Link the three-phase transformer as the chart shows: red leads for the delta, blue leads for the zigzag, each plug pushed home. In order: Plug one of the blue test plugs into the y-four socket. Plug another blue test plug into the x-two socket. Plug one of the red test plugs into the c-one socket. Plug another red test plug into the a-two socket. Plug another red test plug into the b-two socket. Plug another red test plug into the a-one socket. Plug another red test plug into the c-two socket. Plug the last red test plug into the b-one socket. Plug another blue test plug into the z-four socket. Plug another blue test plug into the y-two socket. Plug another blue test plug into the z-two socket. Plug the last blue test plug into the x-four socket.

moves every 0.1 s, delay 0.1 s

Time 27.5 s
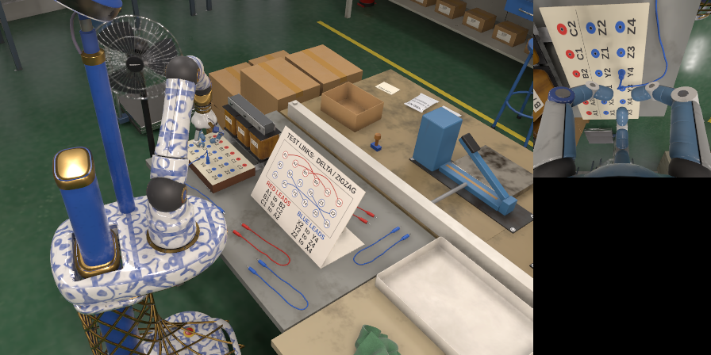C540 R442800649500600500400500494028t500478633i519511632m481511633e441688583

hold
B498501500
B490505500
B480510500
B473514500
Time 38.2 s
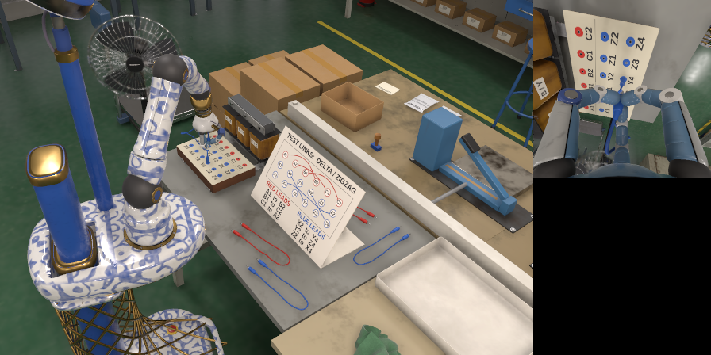C540 R445797650506599512403508479007t500488632i508502629m487507633e433686580

R492513557508508498500t500503498e489527535
R492518550507507499500e490528532
R495523537506506499500m506496496
R497527525504504499500
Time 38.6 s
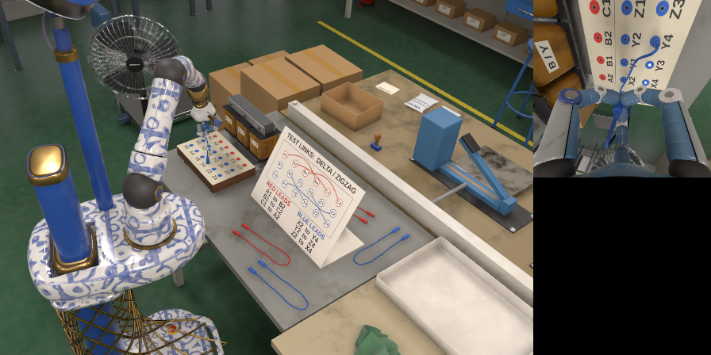C540 R442801671509598518401511489007t500488632i508502629m487507633e431695591

R499527512t500504498i497500499m508496495
R500525504
R500519500502500500500i498501500m507496496
R500512499t500503499m505496497
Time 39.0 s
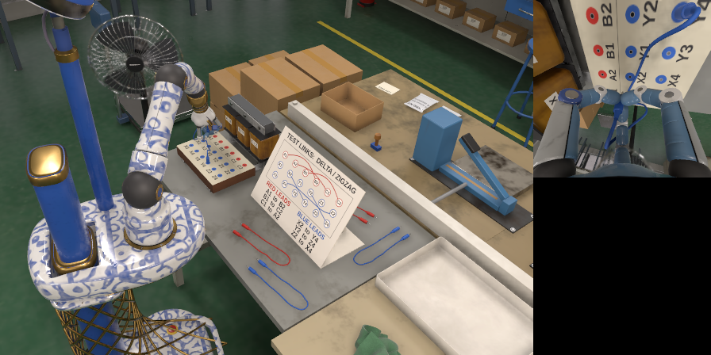C540 R441812678510597521401512493007t500488632i508503630m487508633e429703599

R500506499
Rm506496496
hold
hold
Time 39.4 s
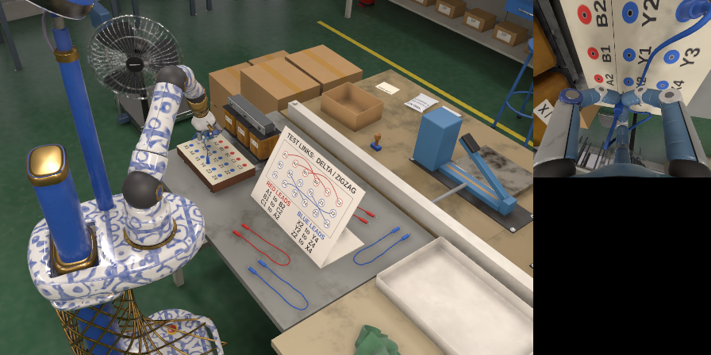C540 R441816677510597522401512494007t500489632i508503630m487508633e430704600

hold
R501503499496500501500
R501507497493500502500
R501510496491500503500
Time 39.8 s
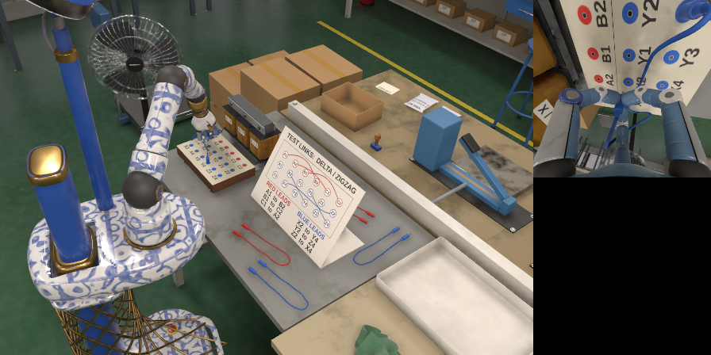C540 R441816677509598519401511493007t500489632i508503630m487508633e431707601

R501510496491500503500
R501509497492500503500
R500507499493500504500
R499505499493500504500
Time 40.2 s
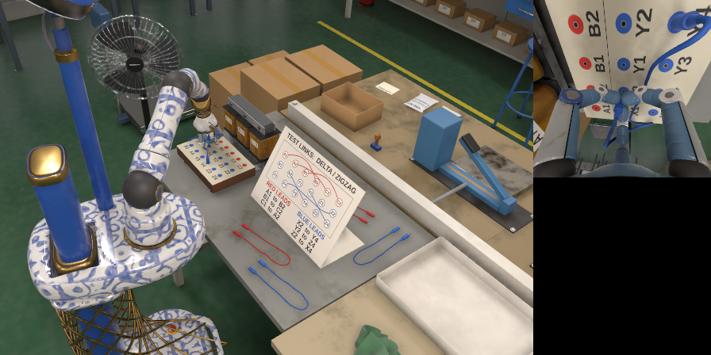C540 R441820675505600508400506492007t500489632i508503630m487508633e433711603

R499503499494500504500
R500502499496500502500t500504498i497499499m507495496
Ri497499498m507495495
Ri496499498
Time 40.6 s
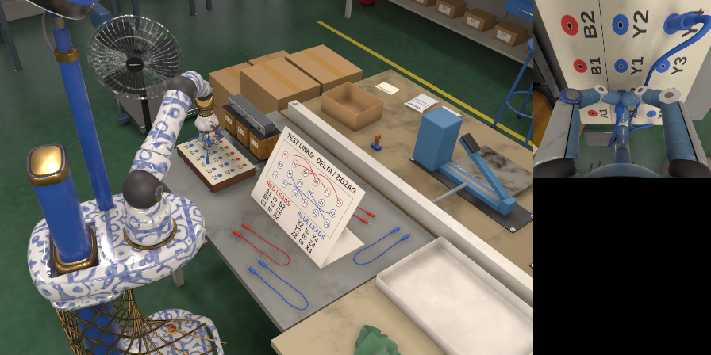C540 R441821675500600500400500492006t500489632i507503630m488508633e435717605

Rm508495495
hold
hold
R499503499t500505497i495498497m509494494
R499505499t500506497
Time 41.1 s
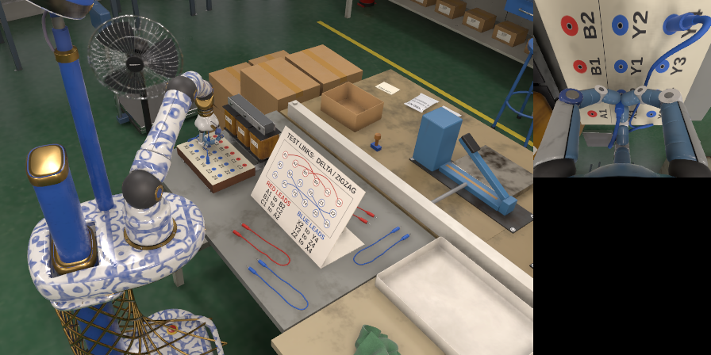C540 R441821675500600500400500492006t500489632i507503630m488508633e435717605

R499506500
R499506500
R499506499
R499507499
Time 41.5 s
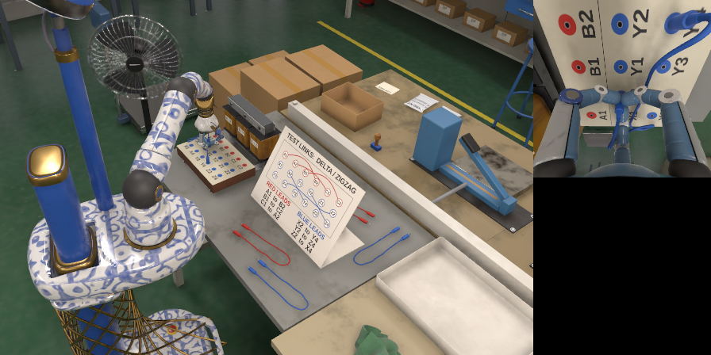C540 R441822675500600500400500492006t500489632i507503630m488508633e435717605

hold
hold
hold
R499503499t500505497i496499498
R499500500t500501498i501501500m504497497
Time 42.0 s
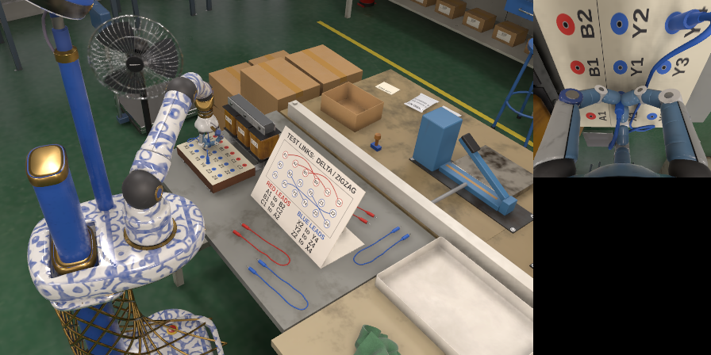C540 R441822675500600500400500492006t500489632i507503630m488508633e435718606

R499497501t500496500i506504502m499499499
R500495501t500495500i508505502m497500500
R500492502t500495500i507505502m497501500
R501492502500500501500t500497500
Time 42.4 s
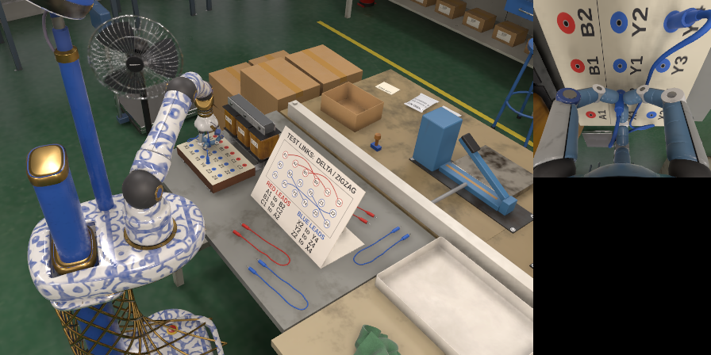C540 R441821675500600500400500492012t500485632i511506631m487508632e435717605

R500495502t500499500
hold
hold
hold
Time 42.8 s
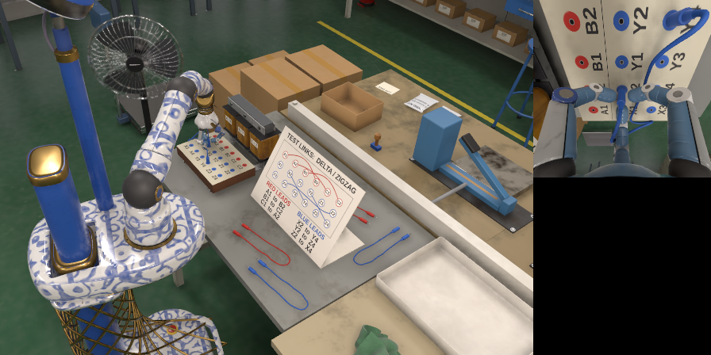C540 R441819676499600500400499492019t500483632i515509632m485509632e435717605

Rt500505500i496498500m504497500
hold
Rt500505500i496498500
Rt500504500i496497500m504498500
Rt500499500i496497500m501500500
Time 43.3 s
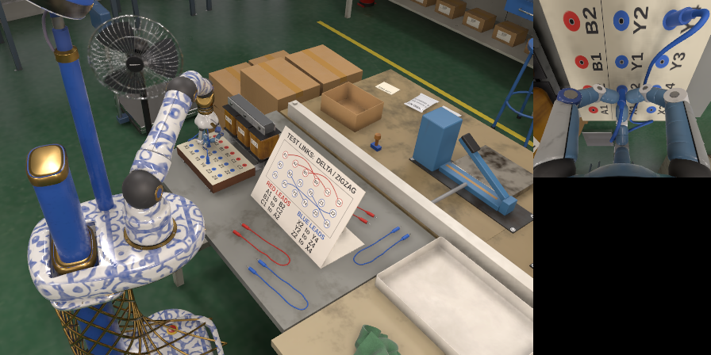C540 R441819676499600500400499492011t500487632i512507633m488507633e435717605

Ri498499500
Rt500507495i491495493m509495493
Rt500513492i485492487m516491487
Rt500514491i484491486m517490486
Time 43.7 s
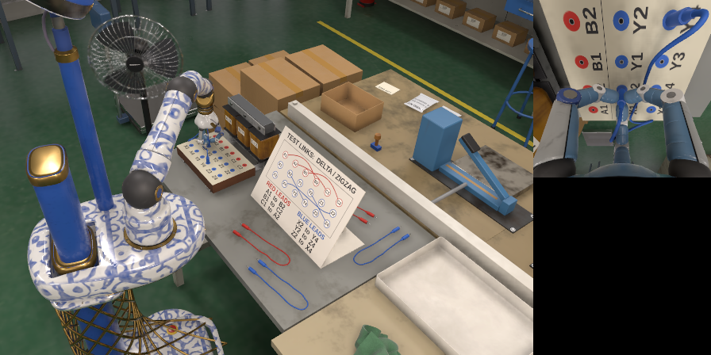C540 R441819676499600500400499492008t500487632i510505633m489506633e435717605

hold
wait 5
R500501500
R500503500
R499506500t500513491i484490485m517490485
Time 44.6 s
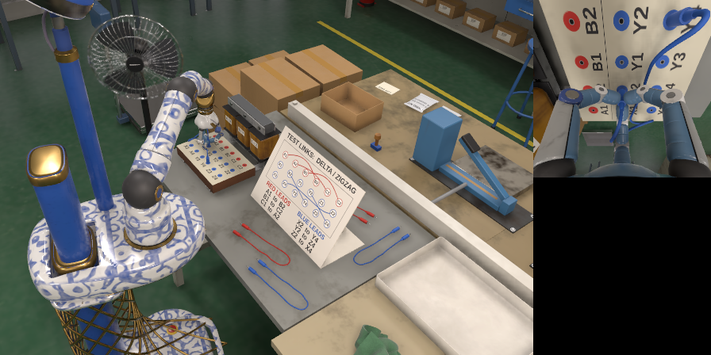C540 R441819676500600500400499492006t500489632i509506632m490506632e435717605

R499509500t500514490i482489483m519489483
R500512500t500516488i480488481m521488481
R500514500i479488480m522487480
R500513500
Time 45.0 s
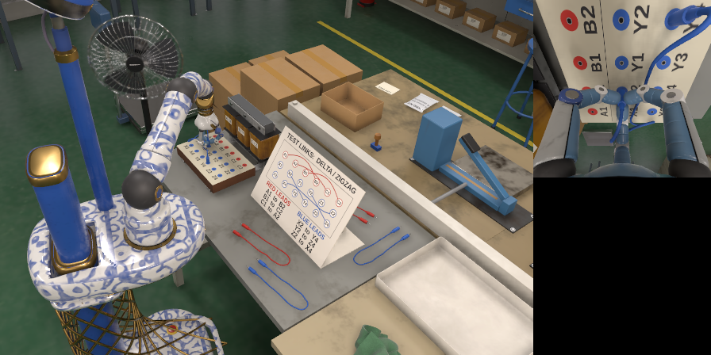C540 R441821676500600500400500492006t500489631i510506631m490506631e435718606

Ri479488481
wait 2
R500510500t500514490i481489484m519488483
R499509500t500505495i491495492m509494492
R499506500t500493501i504503500m496502500
R500503500t500490502i509506502m491505502
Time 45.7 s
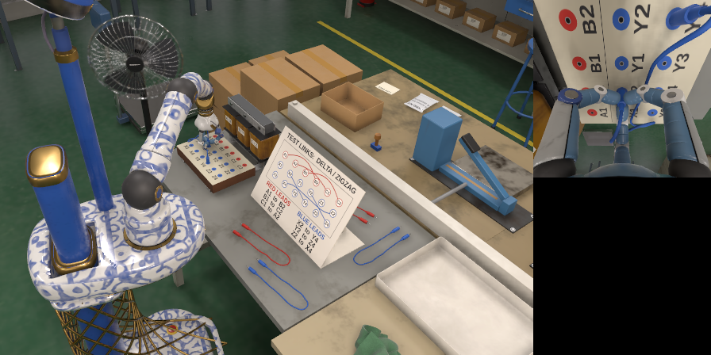C540 R441821676500600500400500492007t500488631i510505630m490506631e435718606

R500496500t500489503i511507503m489506503
R500487499m489506503
R500478499t500498500i503502501m492504501
R500471499
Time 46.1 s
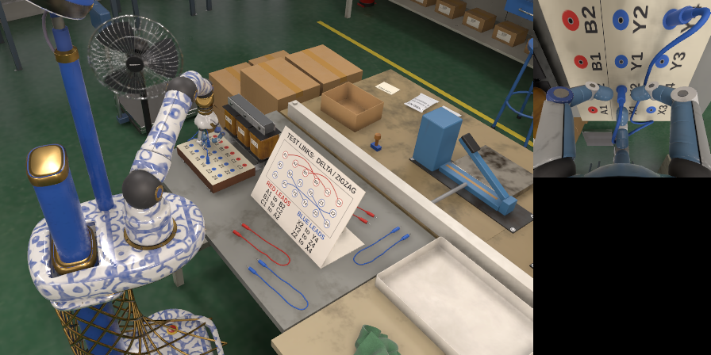C540 R441819676499600500400499492030t500477633i520512633m480512633e435717605

R501464497500502500500i499499500
R503459492501505500500m499500500
R508459482504512500500m503498500
R512462471507520500500m504498500
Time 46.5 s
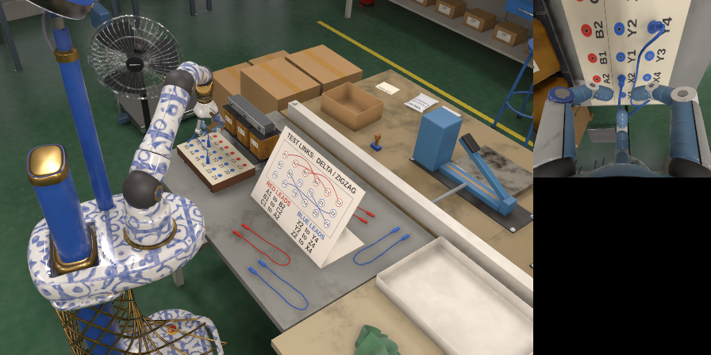C540 R442801673500600503400500500031t500478632i519511633m477513633e435703597

R518469458509529500500
R521475448511535501500
R524483442511539503500
R525490439511541504500
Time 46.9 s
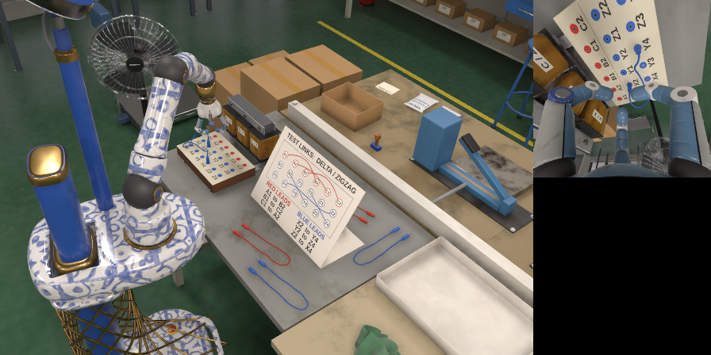C540 R449791657504599516408497539028t500478632i519511633m480511633e433687583

R526497438508542505500
R525503439506541506500
R525509440503541507500
R525514442500540508500
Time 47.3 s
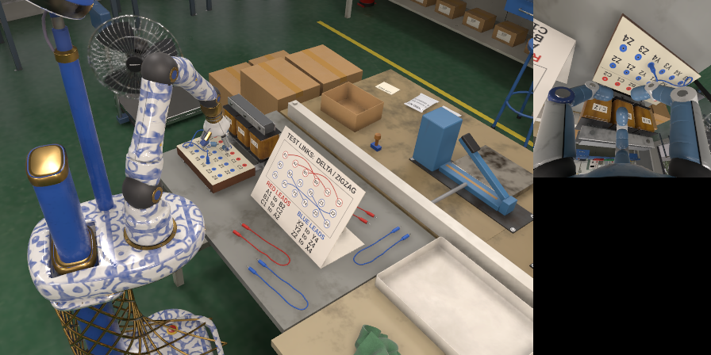C540 R459791631509597524446484583028t500478633i519511633m480511633e430675563

R525519443498540508500e501497493
R525523444496539508500e505501501
R524527446493538509500
R523531448492536510500
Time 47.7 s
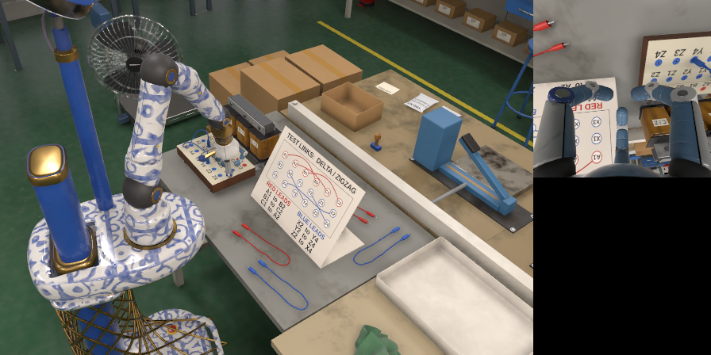C540 R469799608509598516502484599028t500478633i519511633m480511633e430673559

R522536451491535509500
R521539454490533508500
R518541460490528508500
R516541466492523506500
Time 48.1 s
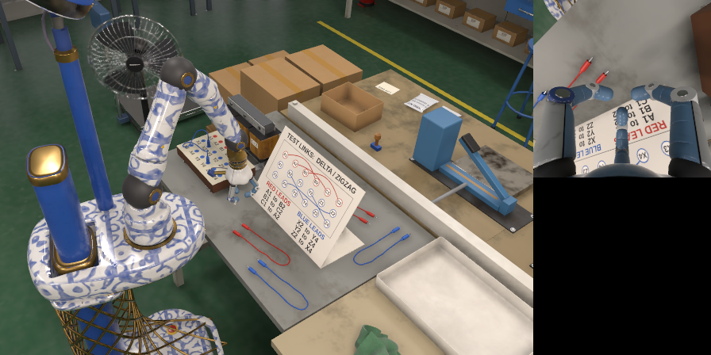C540 R478814587500600501550499586028t500478633i519511633m480511633e441679565

R511535477494516504500
R506529486496510502500
R502520494
R501512498
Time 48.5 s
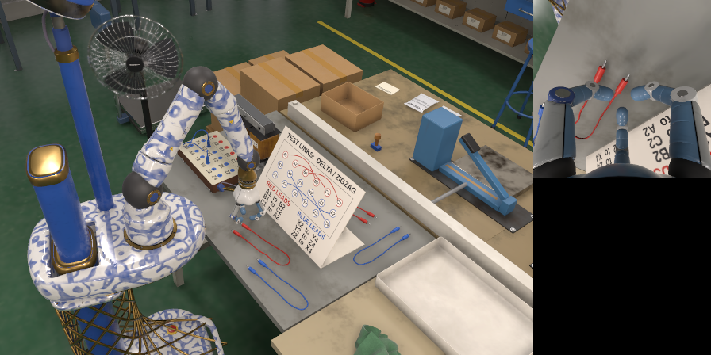C540 R482829578493600494567509573028t500478633i519511633m480511633e456691573

R500505500
hold
R500500500
hold
hold
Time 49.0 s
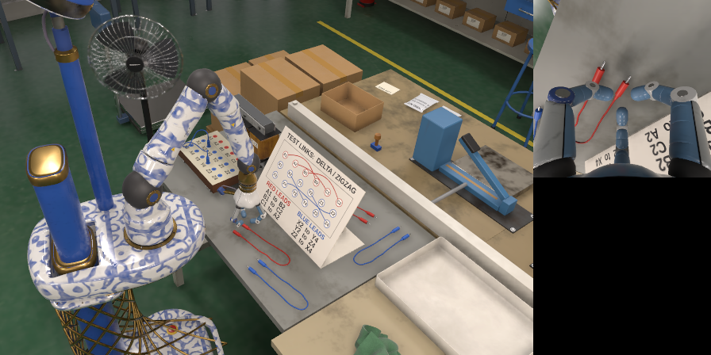C540 R482830578493600494567509574028t500478633i519511633m480511633e457692573

hold
R500502500
R500505501
R501508501
R501511501500499499500
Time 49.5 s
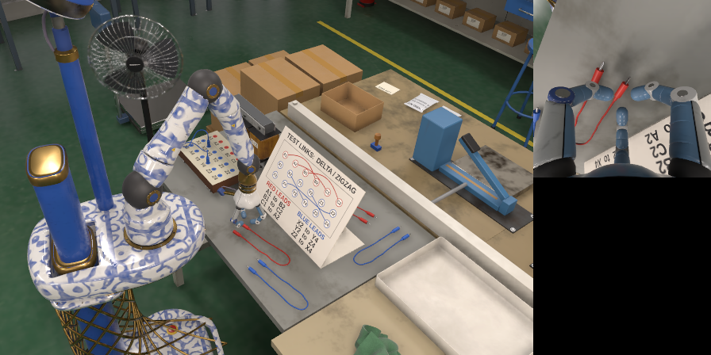C540 R482832579494600494567509574028t500478633i519511633m480511633e457693574

R500511500
R499511500
R499508500
R500506500500500500500
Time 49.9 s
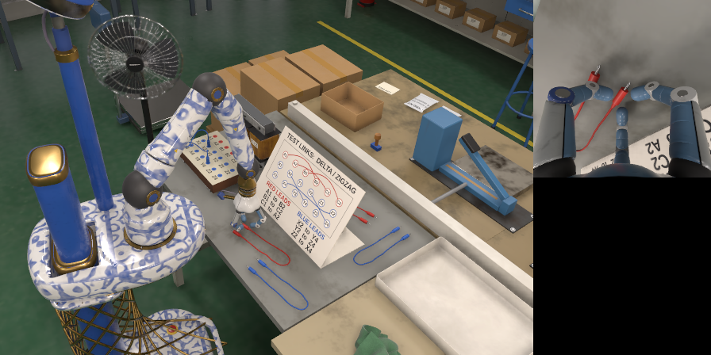C540 R481837579494600494566508574028t500478633i519511633m480511633e460696575

hold
hold
R500500500t500502500i497499500m503498500
Rt500508500i495498500m508496500
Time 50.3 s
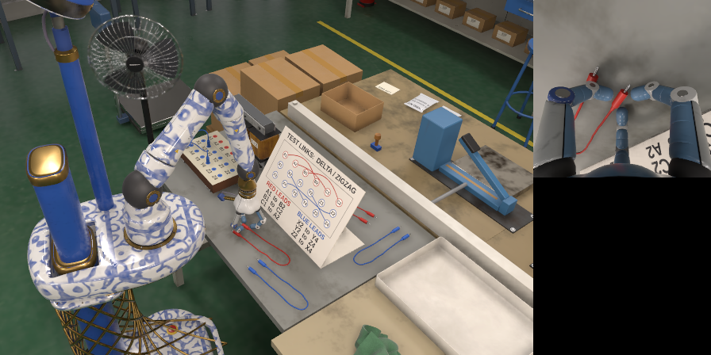C540 R481838579494600494566509574028t500478632i519511633m480511633e461697575

Rt500510500m505497500
Rt500504500i495497500m505497499
Rt500498500i496497500m504497499
Rt500499499i498498498m503498498
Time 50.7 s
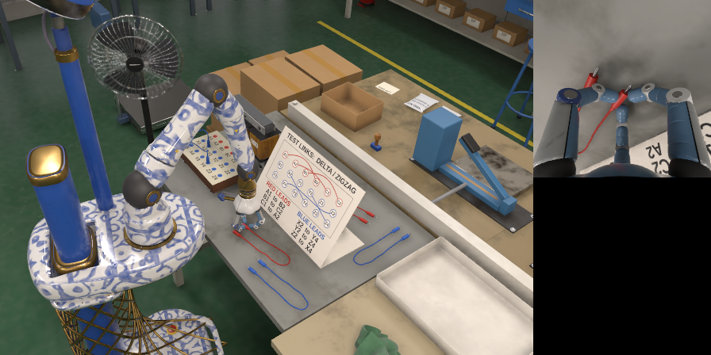C540 R481838579494600494566508574016t500485633i514509633m486508633e461697575

Rt500503498i497498497m504497497
Rt500506497i496497496m505497496
hold
Rm504496497
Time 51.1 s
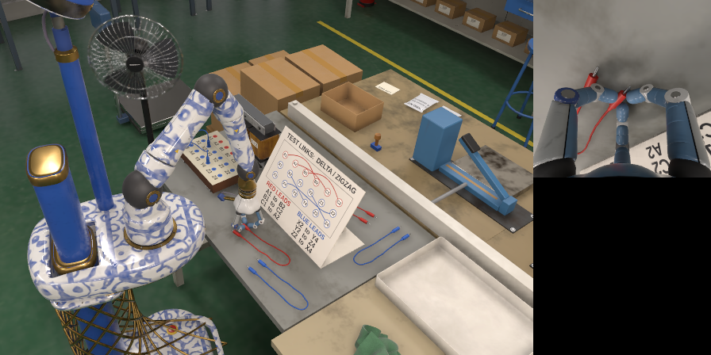C540 R481838579494600494566508574012t500485632i513508632m489507631e461697575

hold
Rt500505498m502495498
hold
hold
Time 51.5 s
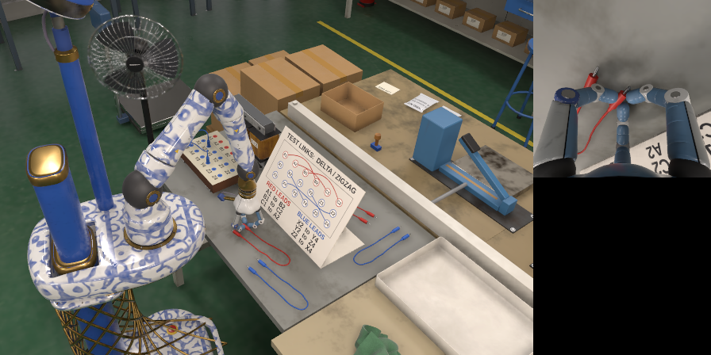C540 R481838579494600494566508574012t500485632i512508632m490507631e461697575

R500498500
R500496500
R500491499
R500485500
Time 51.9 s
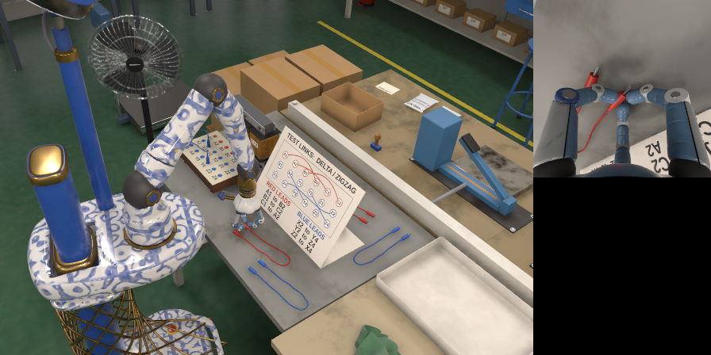C540 R481837579494600494566508574012t500485632i512508632m490507632e461697575

R499476501500498500500i497496498m501494497
R497471502500495500500
R494470506502488500500
R490472511503480499500e476479489
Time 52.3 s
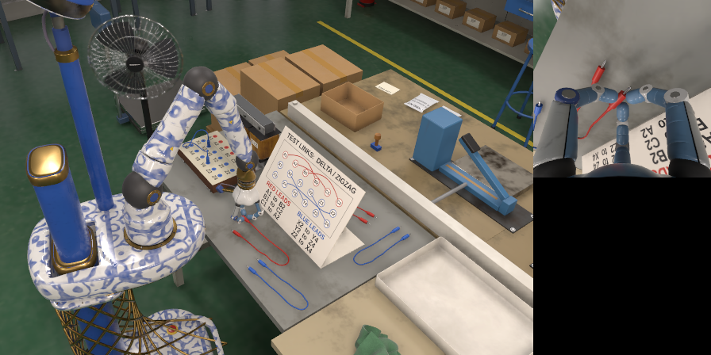C540 R480825580495600495560507580012t500485633i512508632m490507632e452688571

R485477515503470499500
R482483519503463498500
R481488521503459498500
R480490522503457498500
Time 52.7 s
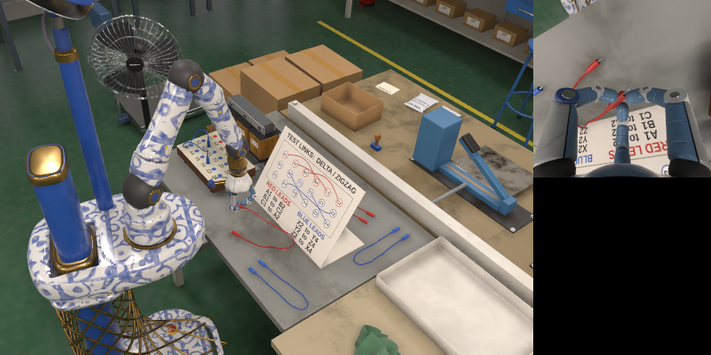C540 R474817587500600498515502599012t500485633i512508632m490507632e444681567

R479492522503457498500
R479493522502457498500
R480495521501457499500t500505496i499496498
R480496522501457499500
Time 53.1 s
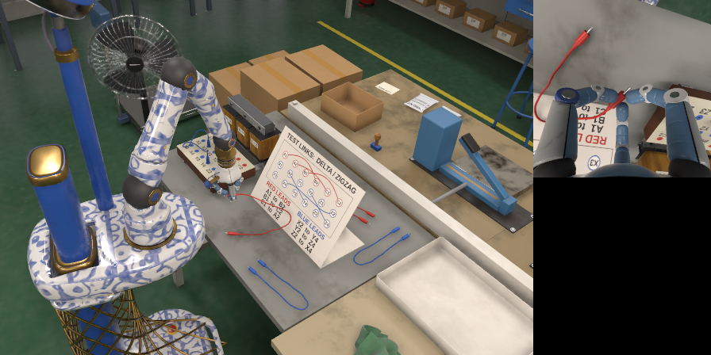C540 R466814595502600502461499592012t500485633i512508632m490506632e441679565

R480497522500457499500
R480498522499458499500
R480500522498458500500
R480502522498458500500
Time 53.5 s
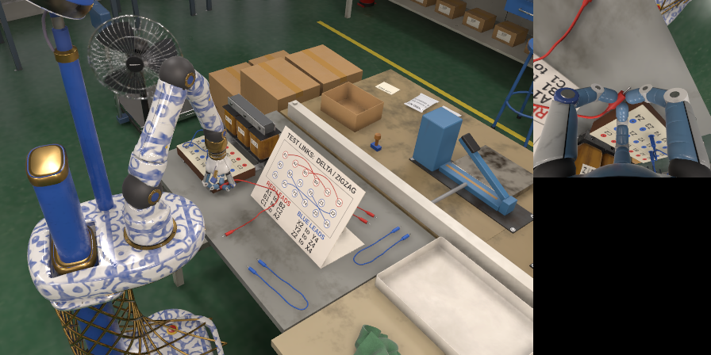C540 R458813604502600503415500552012t500484632i512507632m490506631e440679566

R482506519498461501500e502508513
R484510517498467501500e503510515
R488514513499476501500
R493515508500484500500
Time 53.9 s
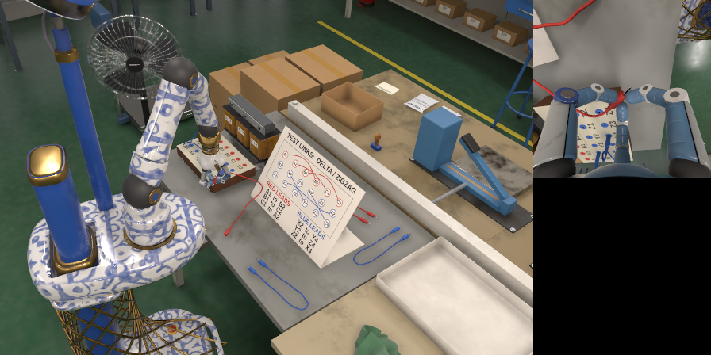C540 R451817612500600500400500501012t500484632i512507632m490506631e441682571

R497512504500492500500
R499509501
hold
R500502499
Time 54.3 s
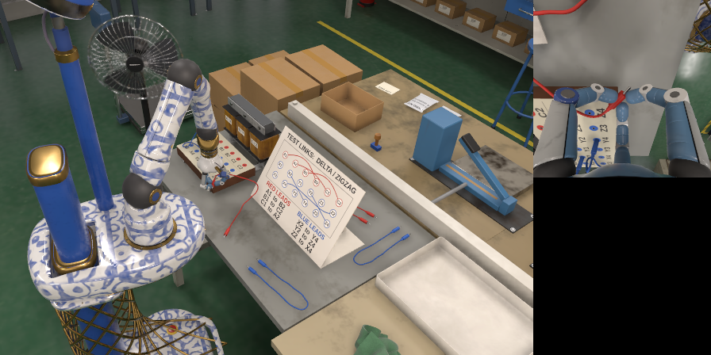C540 R450821614500600500400500491012t500484632i512507632m490506631e443686576

Ri500496499
hold
R500499500
hold
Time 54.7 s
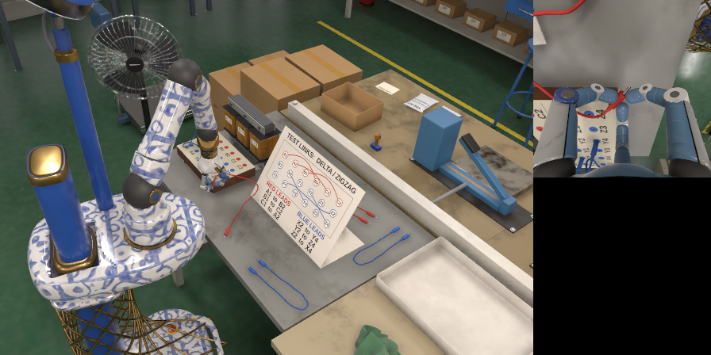C540 R450822614500600500400500491012t500484632i513507632m490506631e444687576

hold
hold
R500504500
R500508500500500499500
R500510501
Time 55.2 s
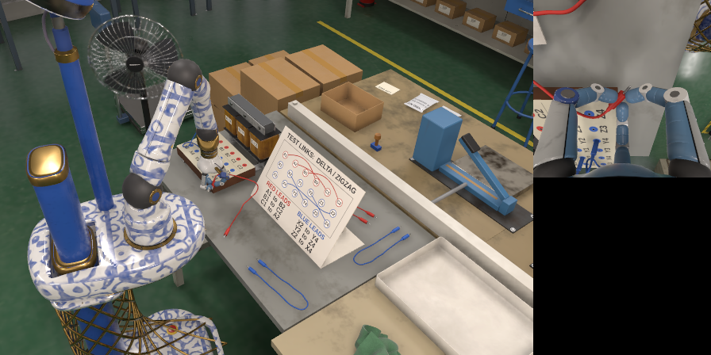C540 R450822614500600500400500491012t500484632i513506632m490506631e444687576

R500510501
R499510501
R499509501500499500500
R500509503500493500500
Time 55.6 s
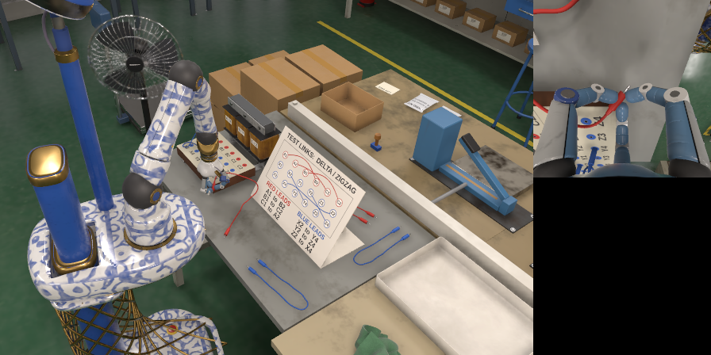C540 R450826614500600500400500491011t500485631i513505632m490506631e444689580

R500507504500486500500i498500499
R500504505500481500500i495501497m503496498
R500502506500480500500
R499502506500485500500
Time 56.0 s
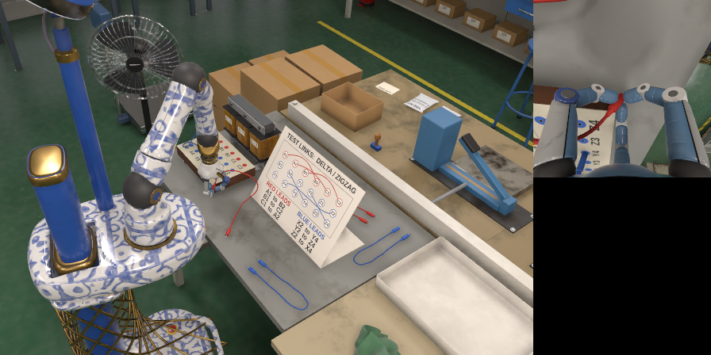C540 R450829615500600500404500471010t500484632i510505630m489505631e447692581

R499501505500491499500
R499498502t500505498i499499500m505498498
R499495499
R499488497
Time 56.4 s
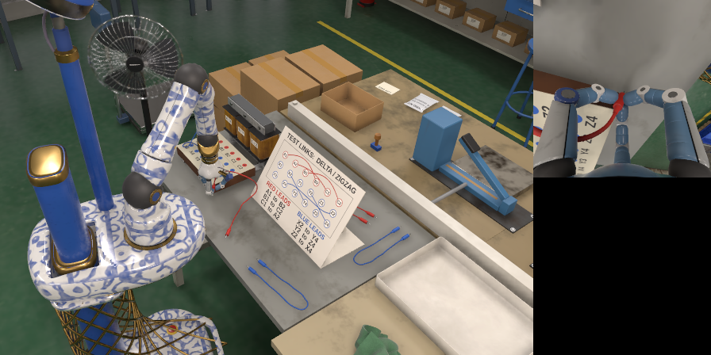C540 R450829616501600500408501461008t500485632i510505629m490506631e447693581

R500480496
R500470496t500503499i499499500m502497498
R500462498i498499500m503497498
R501458501500501500500t500504498i498499499
